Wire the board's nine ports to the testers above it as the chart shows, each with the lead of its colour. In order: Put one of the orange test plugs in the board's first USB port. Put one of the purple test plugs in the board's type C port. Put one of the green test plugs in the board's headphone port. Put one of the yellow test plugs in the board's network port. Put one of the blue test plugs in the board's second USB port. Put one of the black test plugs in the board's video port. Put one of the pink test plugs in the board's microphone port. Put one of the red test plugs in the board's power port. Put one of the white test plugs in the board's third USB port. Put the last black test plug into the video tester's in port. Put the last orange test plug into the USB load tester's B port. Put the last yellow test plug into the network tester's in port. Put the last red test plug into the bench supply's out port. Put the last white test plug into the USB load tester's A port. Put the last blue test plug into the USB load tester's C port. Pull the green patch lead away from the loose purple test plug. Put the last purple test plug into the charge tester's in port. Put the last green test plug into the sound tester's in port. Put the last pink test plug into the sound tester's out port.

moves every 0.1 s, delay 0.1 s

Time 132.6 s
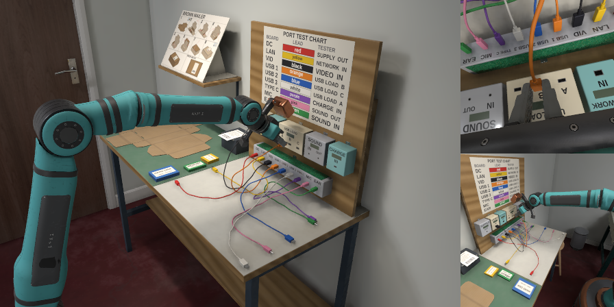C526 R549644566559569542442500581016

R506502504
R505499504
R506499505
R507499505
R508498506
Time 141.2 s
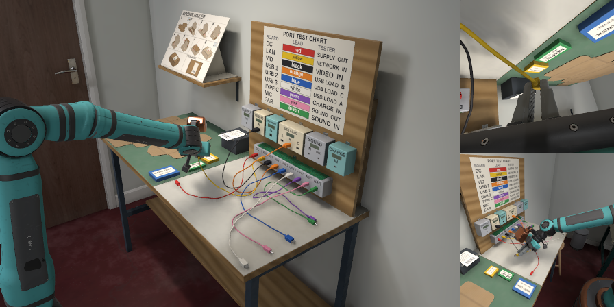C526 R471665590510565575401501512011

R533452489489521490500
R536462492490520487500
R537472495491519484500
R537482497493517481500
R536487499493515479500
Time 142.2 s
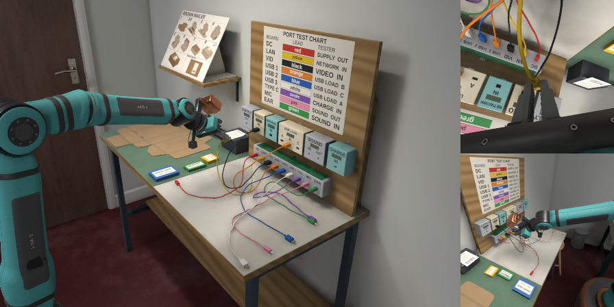C526 R498647587567560544426547549011

R525494501489507477500
R524495500488507478500
R523494500487506478500
R521494500486506479500
R521495500485506480500
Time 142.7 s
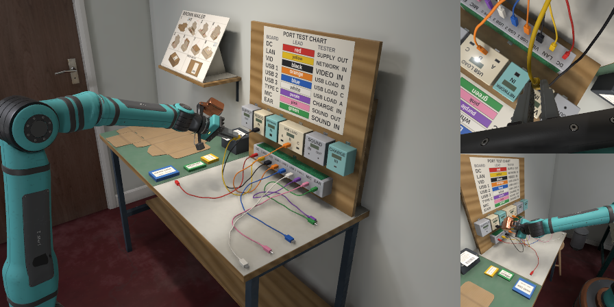C526 R508645587587541527451575544011

R520495500484506480500
R519497501483506481500
R518497503482506482500
R518499505482506483500
R519500506481506483500
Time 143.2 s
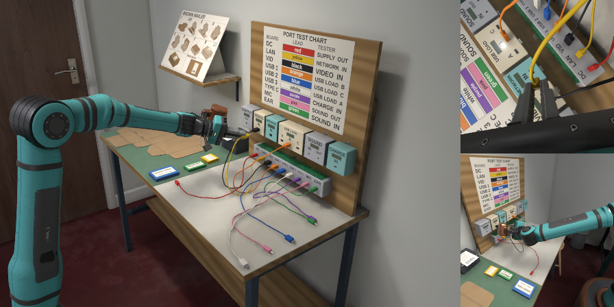C526 R516644588596524514473592529011

R519501507482507484500
R518501507482506485500
R515502507484506487500
R512502506487505490500
R509501505490504492500
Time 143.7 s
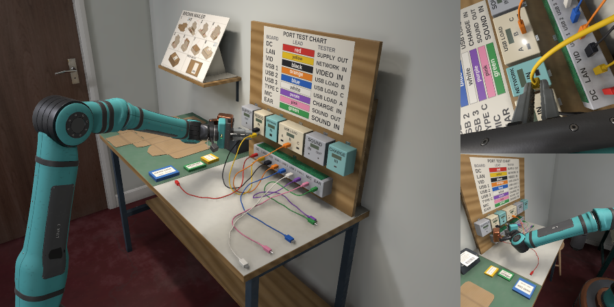C526 R523646591600506502494600507011

R506500503
R503499501496501497500
R501499499
hold
R500499498500500500500
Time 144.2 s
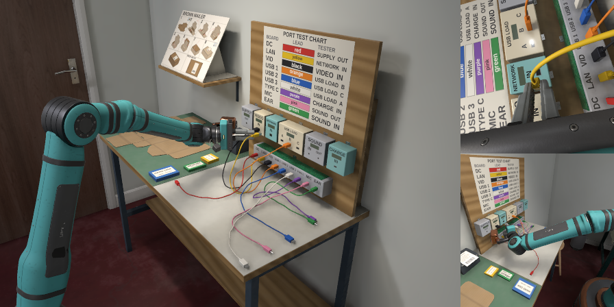C526 R524646593600500499500600500011

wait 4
R500498498
hold
hold
R508499495
R515500491501501500500
R522500487
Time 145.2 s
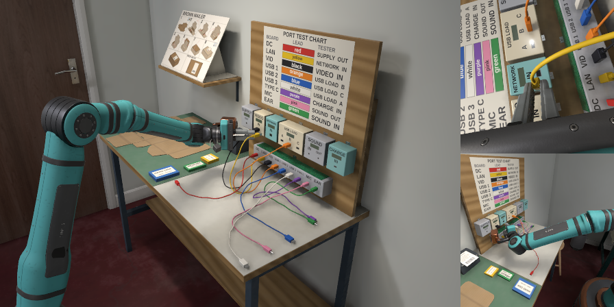C526 R526646592600500499500600500011

R522499487500502500500
R518498491
R513498496
R509498501
R506498503
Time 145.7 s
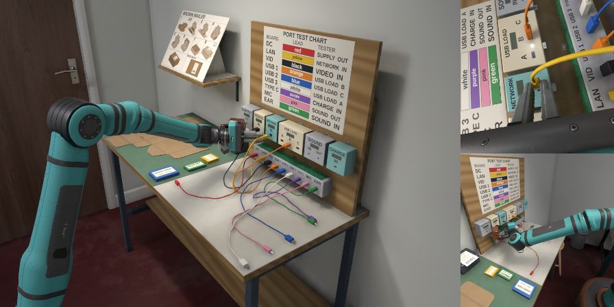C526 R533646589600500498500600500011

R506499504
R507499504
R508499504
R509498504
R509498504
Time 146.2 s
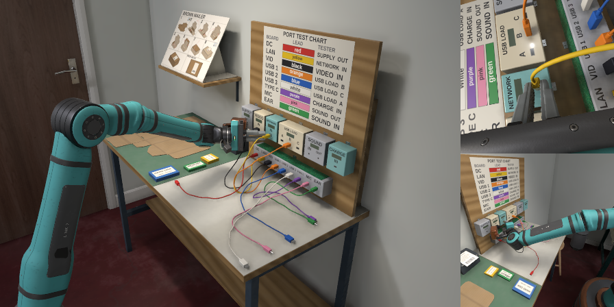C526 R536646591600500497500600500011

R509498504
R509498504
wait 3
R503498500
R501498498
R500498497
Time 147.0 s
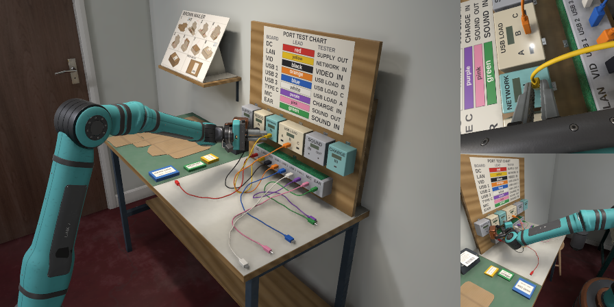C526 R537646592600500496500600500011

R499498497
R499498497
hold
hold
R499498497501500500512
hold
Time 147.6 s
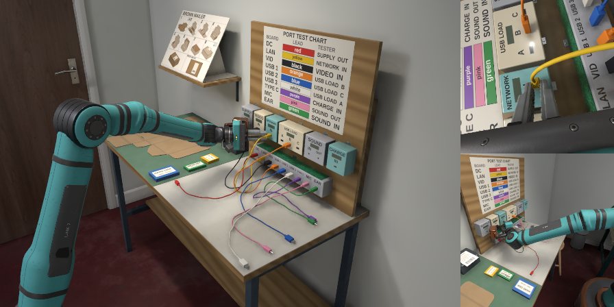C526 R537646592600500498500600500011

hold
hold
R494499497
R484499494
R470499489501500501500
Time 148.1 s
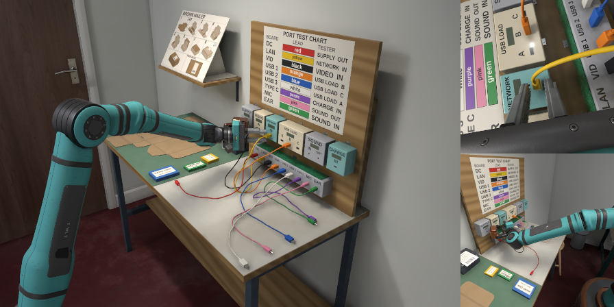C526 R536646591600500498500600501023

R456499484502499501500
R446499480504498503500
R440499477508497505500
R443500479512495509500
R452502483515494512500
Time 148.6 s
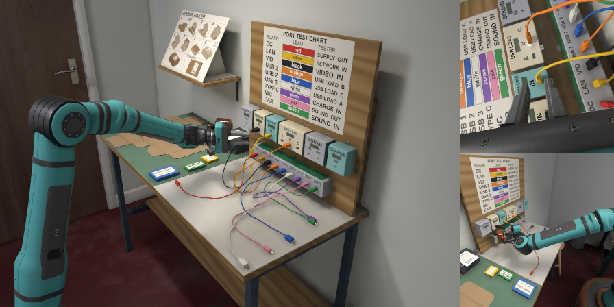C526 R517646584600503500497600506023

R465502489517493515500
R475503494518493517500
R484502497518493518500
R489502500517493518500
R492502502516492519500
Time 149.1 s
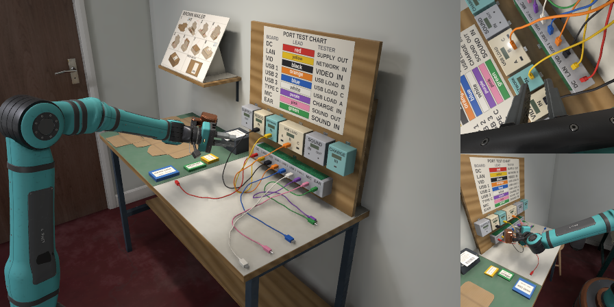C526 R505648581597523512475593526023

R494502504515492519500
R495502505514492520500
R495502505513492521500
R495503505512491522500
R492502504511490522500
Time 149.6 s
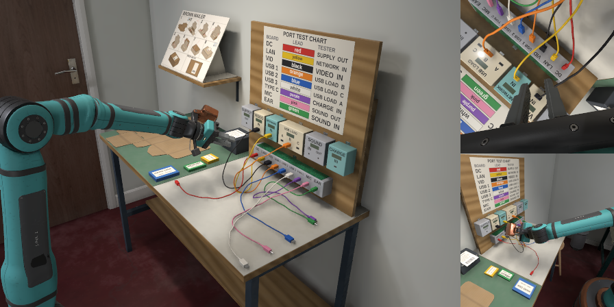C526 R503650583585544528448576539023

R489501502509490521500
R486501500508490521500
R483502498507490520500
R480502496506489520500
R478502495505488519500
